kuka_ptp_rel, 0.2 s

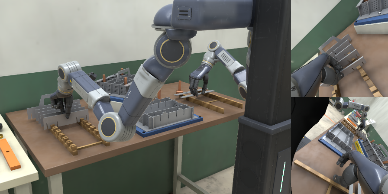R joints 44 41 -30 79 62 -115 -82, 457 -273 76, -1 0 -100, 1 100 0, 32, tips 15 23 125, 23 70 125, 6 70 125, -10 40 67, -22 39 60. L joints 47 37 -33 82 28 -77 -10, 568 369 59, 0 0 -100, -100 0 0, 0, tips 15 -40 123, 24 -52 126, 7 -52 124, -10 -41 60, -18 -35 61. Torso joints 611. Base. Camera -590 765 505, 79 -54 -30, -56 -83 0

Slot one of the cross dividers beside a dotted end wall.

R: GRIP(32.3)
L: PTP_REL {A1 -0.04, A2 0.30, A3 0.12, A4 0.41, A5 0.08, A6 -0.64, A7 0.23}
